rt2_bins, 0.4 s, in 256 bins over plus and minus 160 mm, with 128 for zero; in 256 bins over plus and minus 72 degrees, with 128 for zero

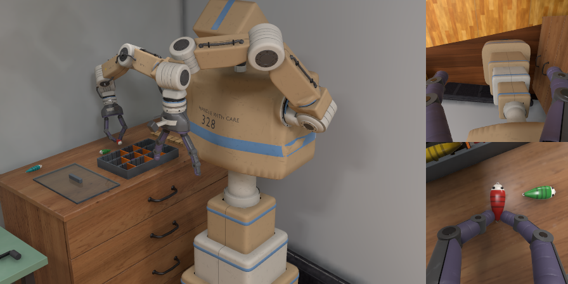R -12 -681 42, 16 39 -91, 92 -40 0, 6, tips 0 -11 146, 0 12 147. L 401 81 294, 0 0 -100, 0 -100 0, 126, tips 0 75 146, 0 -74 147. Base. Camera 1275 949 856, -71 -60 -38, -65 76 0

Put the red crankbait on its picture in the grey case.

0 128 128 161 128 128 128 255 128 128 128 128 128 128 128 128 128 128 128 128 0 128 128 128 128 128 128 128 128 128
